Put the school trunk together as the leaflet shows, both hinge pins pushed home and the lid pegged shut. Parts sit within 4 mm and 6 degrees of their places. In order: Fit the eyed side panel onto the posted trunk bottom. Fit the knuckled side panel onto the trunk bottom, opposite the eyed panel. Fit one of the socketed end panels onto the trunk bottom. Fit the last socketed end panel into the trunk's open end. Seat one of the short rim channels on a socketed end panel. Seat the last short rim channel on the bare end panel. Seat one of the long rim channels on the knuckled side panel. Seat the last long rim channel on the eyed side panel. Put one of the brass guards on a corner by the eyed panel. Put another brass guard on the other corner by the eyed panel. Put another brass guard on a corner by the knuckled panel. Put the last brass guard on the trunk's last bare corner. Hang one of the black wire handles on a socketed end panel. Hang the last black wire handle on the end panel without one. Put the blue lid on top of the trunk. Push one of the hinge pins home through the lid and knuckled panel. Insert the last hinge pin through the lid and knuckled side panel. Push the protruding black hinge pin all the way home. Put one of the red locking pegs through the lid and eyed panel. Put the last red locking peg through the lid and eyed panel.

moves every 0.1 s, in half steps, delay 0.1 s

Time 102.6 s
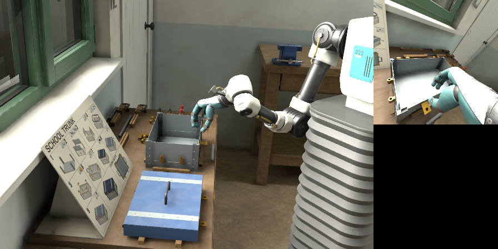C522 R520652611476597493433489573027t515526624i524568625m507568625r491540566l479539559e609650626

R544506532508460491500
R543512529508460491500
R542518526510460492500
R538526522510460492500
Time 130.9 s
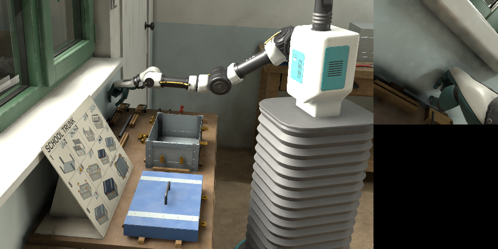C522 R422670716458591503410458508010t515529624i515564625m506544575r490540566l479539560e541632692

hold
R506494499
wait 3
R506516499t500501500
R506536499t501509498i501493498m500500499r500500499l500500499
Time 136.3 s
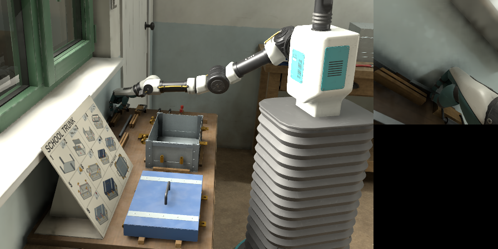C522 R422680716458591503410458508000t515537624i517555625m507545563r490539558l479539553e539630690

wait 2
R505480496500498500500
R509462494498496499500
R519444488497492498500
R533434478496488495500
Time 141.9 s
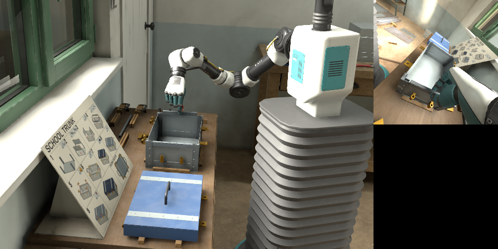C522 R498656659506600493485494401000t515538624i517555625m507545563r490539558l479539553e565641712

hold
hold
hold
hold
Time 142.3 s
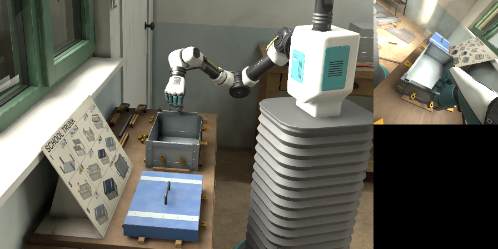C522 R498656659506600493485494401000t515538624i517555625m507545563r490539558l479539553e564641712

hold
R504486498
R504476498
R501476498
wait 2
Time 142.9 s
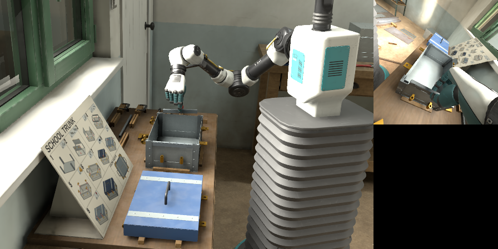C522 R498653659506600493485494401000t515538624i517555625m507545563r490539558l479539553e564640712

R503496499
hold
hold
hold
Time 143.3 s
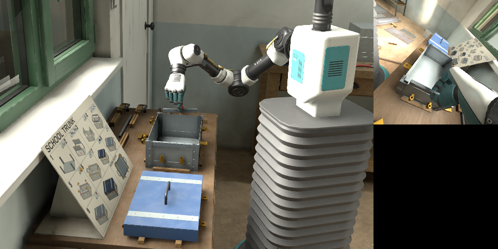C522 R498653659506600493485494401000t515538624i517555625m507545563r490539558l479539553e563640713

R501496498500498496500
R501496498503496492500
R501496498503496488500
R501496498503496488500
R501498498502496489500
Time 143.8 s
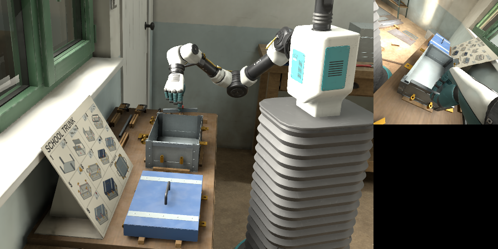C522 R498653659510599494487495401000t515538624i517555625m507545563r490539558l479539553e561640710

R501496498501498494500
R503496499502498497500
R503496499
hold
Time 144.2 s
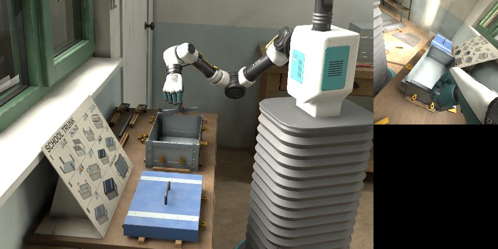C522 R499653660516599495489497401000t515538624i517555625m507545563r490539558l479539553e559641707

hold
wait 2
R503498499499498497500
hold
R501500498499498497500
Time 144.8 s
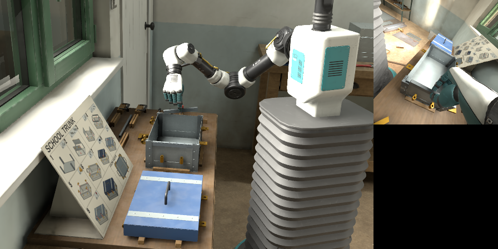C522 R499653660517599495489497401000t515538624i517555625m507545563r490539558l479539553e559641707

R501502498499498497500
R503506499
R503508499
R504510498
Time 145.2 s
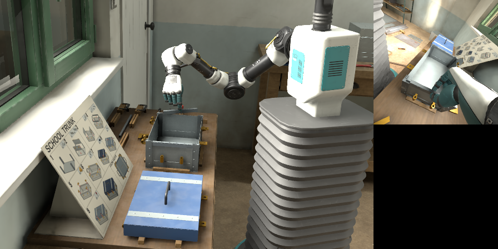C522 R499654660519598495490497401000t515538624i517555625m507545563r490539558l479539553e558641706

R502508497
R501506498
R501504498
R501496498
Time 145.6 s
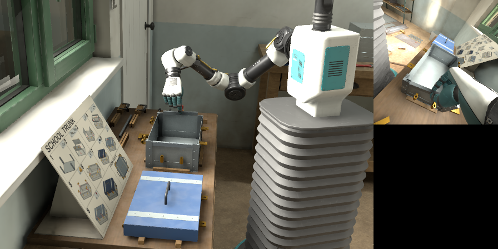C522 R499656659519598495490497401000t515538624i517555625m507545563r490539558l479539553e559642705

R503496499
hold
hold
hold
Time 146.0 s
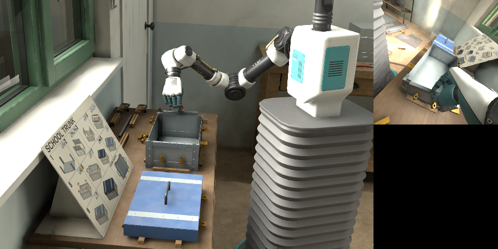C522 R499656659519598495490497401000t515538624i517555625m507545563r490539558l479539553e559642705

hold
R501496498
R503488499
R503478499
R503478499
R501486498
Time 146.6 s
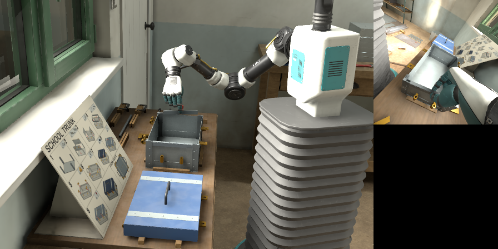C522 R499655660519598495490497401000t515538624i517555625m507545563r490539558l479539553e558641706

hold
hold
hold
R506484525508502503500
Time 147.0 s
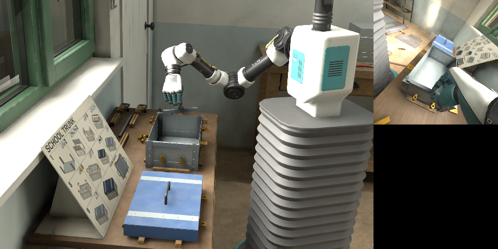C522 R499653660519598495490497401000t515538624i517555625m507545563r490539558l479539553e558641706

R507474554517504506500
R508466574524506508500
R509466572524506508500
R510468560520504505500
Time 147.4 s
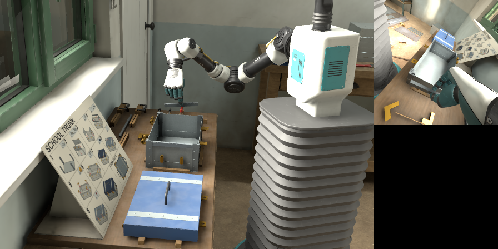C522 R499649670515599505487507401000t515538624i517555625m507545563r490539558l479539553e559636713

R506476544514502504500
R504484524508502503500
hold
R502496501502500501500
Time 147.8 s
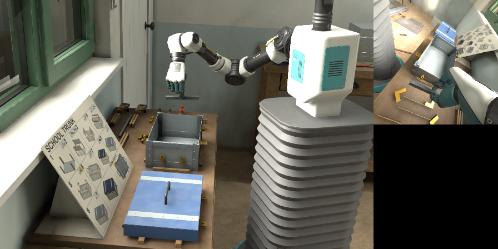C522 R500646678513598513485515402000t515538624i517555625m507545563r490539558l479539553e561630721

hold
hold
B501504500
B505514500
B510529499
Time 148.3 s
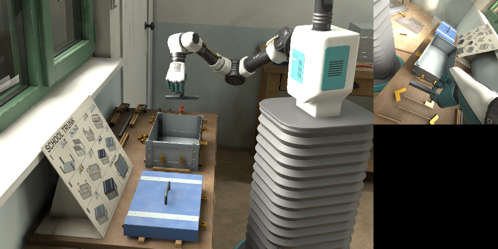C522 R500646678512598513485515402000t515538624i517555625m507545563r490539558l479539553e561629721

B514542499
B517552499
R501496491 B519555499
B518552499
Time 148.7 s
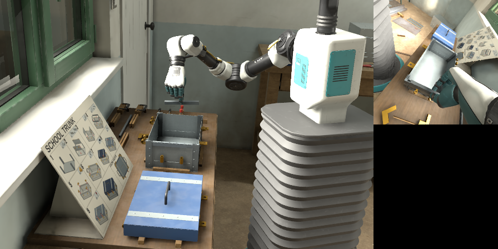C522 R499645658512598514485516402000t515538624i517555625m507545563r490539558l479539553e560630704

B515545499
B511532499
B506518500
hold
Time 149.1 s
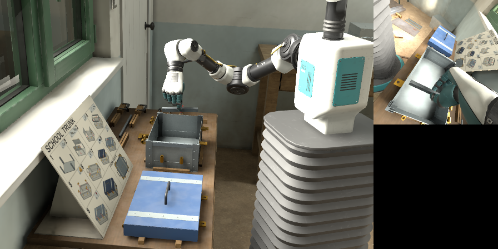C522 R498645640513598514485516402000t515538624i517555625m507545563r490539558l479539553e560629685

hold
hold
hold
hold
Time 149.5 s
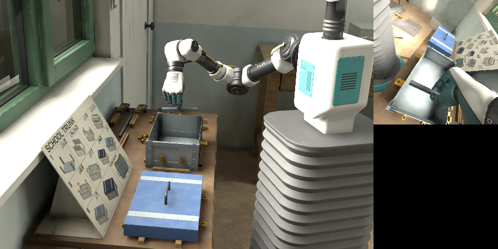C522 R498646642513598513485515402000t515538624i517555625m507545563r490539558l479539553e559629684

hold
hold
hold
hold
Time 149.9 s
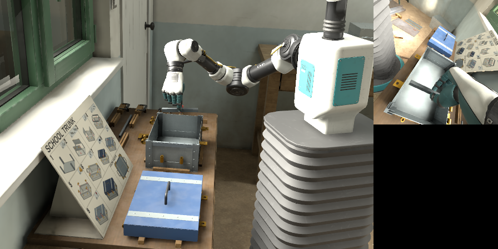C522 R498646640512598514485516402000t515538624i517555625m507545563r490539558l479539553e559630683

hold
hold
R503502525511500502500
R506510555520502505500
R507520575526502507500
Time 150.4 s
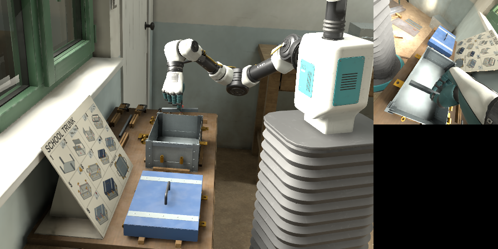C522 R498646642512598515485517403000t515538624i517555625m507545563r490539558l479539553e559629684

R505524571526500504500
R505524557521500504500
R502518539515500502500
R503510521509500501500
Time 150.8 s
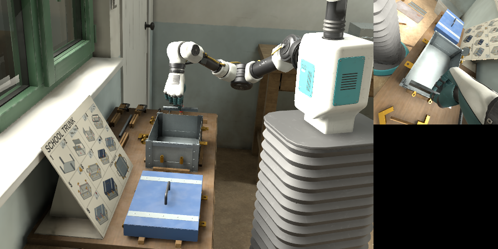C522 R499651657509594532483533407000t515538624i517555625m507545563r490539558l479539553e565625691

R503502507504500500500
hold
hold
hold
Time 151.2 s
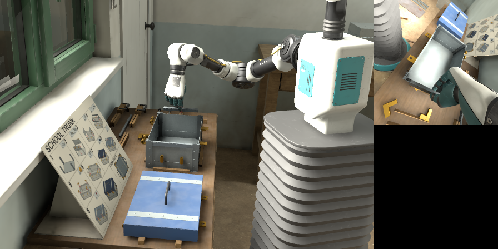C522 R499652659509593535483536408000t515538624i517555625m507545563r490539558l479539553e566625691

R501498498494500499500
R502498501488500497500
R501496503485500498500
R501496503485498498500
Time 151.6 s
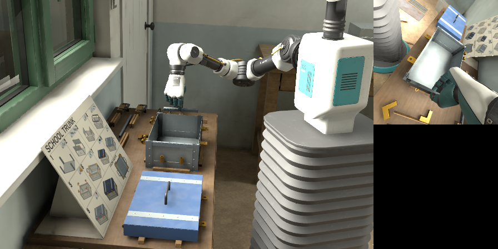C522 R499653659510595530484531406000t515538624i517555625m507545563r490539558l479539553e566623693

R502496501483498497500
R502498501483500497500
R502498501483500497500
R501496503483500497500
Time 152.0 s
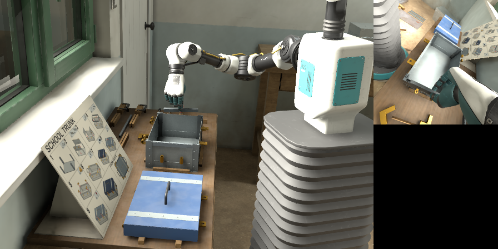C522 R499653659512597520485522404000t515538624i517555625m507545563r490539558l479539553e568618697

R501496503483498497500
R499496502483500497500
R502498501483500497500
R501498503485500498500
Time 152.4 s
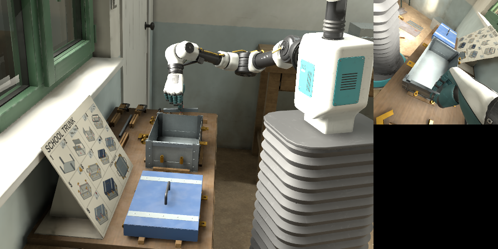C522 R499653660514599509486511402000t515538624i517555625m507545563r490539558l479539553e568614699

R501498503485498498500
R499498502485498498500
R500498500485500498500
R502498501488500497500
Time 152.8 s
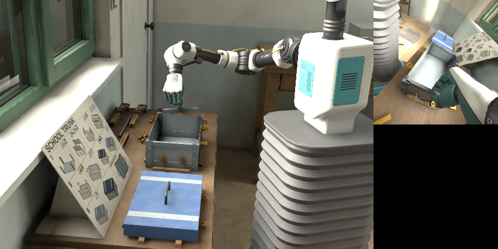C522 R499653660516599498486500401000t515538624i517555625m507545563r490539558l479539553e569613700

hold
hold
hold
hold
hold
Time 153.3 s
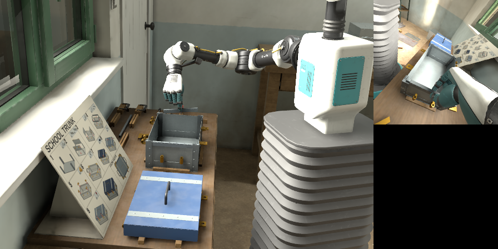C522 R499653660517598495487497401000t515538624i517555625m507545563r490539558l479539553e569612700

R502496497497500501500
hold
R502498497497500501500
R501498498497500501500
R502498497497500501500
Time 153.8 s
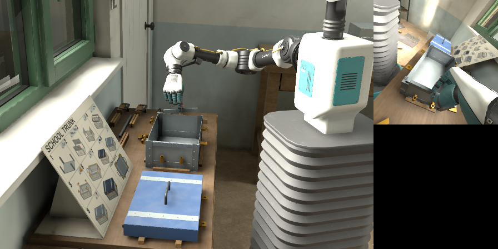C522 R499653660517598493487495401000t515538624i517555625m507545563r490539558l479539553e569612700

R502498497497500501500
R502500497497500501500
R501504498
R501508498
